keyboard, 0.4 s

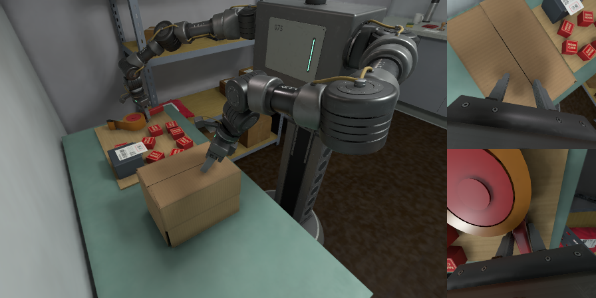R -436 666 1149, 9 99 8, -69 1 73, 30. L -58 486 552, -47 88 10, 21 0 98, 49. Base. Camera 695, -1 62 78, 100 2 0

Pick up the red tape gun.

R> f1 x30
